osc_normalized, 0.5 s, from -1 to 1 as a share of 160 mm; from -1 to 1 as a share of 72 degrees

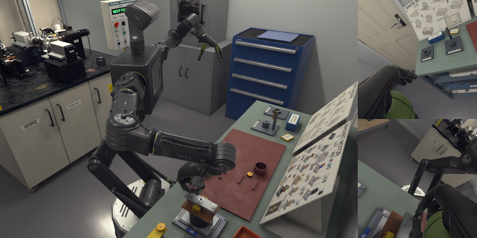R 315 -502 121, 0 0 -100, -87 49 0, 0, tips 18 35 106, 19 55 108, 7 44 63, -10 42 56, -22 42 51. L 333 302 306, 0 0 -100, -100 0 0, 96, tips 15 12 123, 21 -106 124, 4 -106 125, -13 -107 122, -28 -104 102. Base. Camera 376 -1083 775, -13 84 -53, 99 15 -1

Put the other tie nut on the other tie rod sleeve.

[-0.002, -0.002, -0.015, 0.000, 0.000, -0.076, 1.00, 0.005, 0.006, -0.001, 0.000, 0.000, 0.000, 0.000, 0.006, 0.000, 0.000, 0.000, 0.000, 0.000, 0.000, 0.000, 0.000, 0.000, 0.000, 0.000, 0.000, 0.000, -1.00, 0.000, 0.000, 0.000, 0.000, 0.000, 0.000, 0.000, 0.000, 0.000, 0.000, 0.000, 0.000, 0.000, 0.000, 0.000, 0.000, 0.000, 0.000]
